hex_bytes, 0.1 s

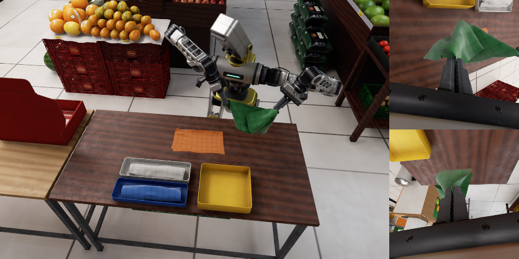R 153 825 981, 48 84 -25, 11 23 97, 2. L 388 817 927, -58 81 -10, -77 -50 39, 3. Base. Camera 1159, 0 72 69, 100 0 0

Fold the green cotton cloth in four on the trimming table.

7D07EE7728398627E9FFF7E77FD83A7B68248C5FDE800800800
